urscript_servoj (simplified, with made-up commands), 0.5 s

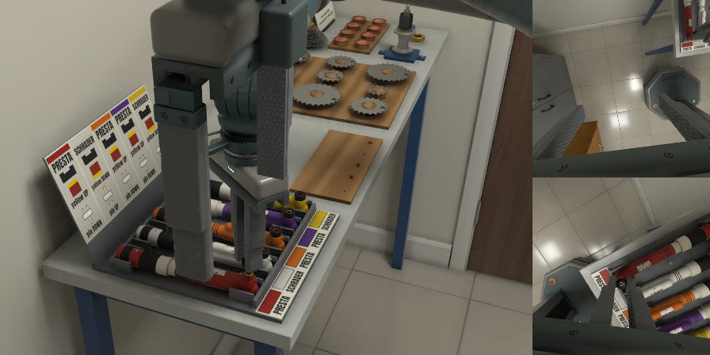R joints 99 -8 -103 90 -81 76 -139, 493 182 932, 0 0 -100, 81 -58 0, 19. L joints 15 122 9 112 128 -99 23, 360 500 1252, 0 0 -100, 0 -100 0, 128. Torso joints 694. Base. Camera 180 886 1542, 32 -79 -53, -92 -38 1
right: servoj([1.7309, -0.1344, -1.7996, 1.5633, -1.4088, 1.3234, -2.4315])
right: rq_move(218)
left: servoj([0.2562, 2.1226, 0.1515, 1.9467, 2.2352, -1.7334, 0.4017])
left: rq_move(0)
set_torso([0.694])
set_base([0.000, 0.000, 0.0000])

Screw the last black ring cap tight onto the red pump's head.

right: servoj([1.6953, -0.1331, -1.8095, 1.5674, -1.4507, 1.3136, -2.6672])
right: rq_move(230)
set_base([0.000, 0.000, 0.0003])
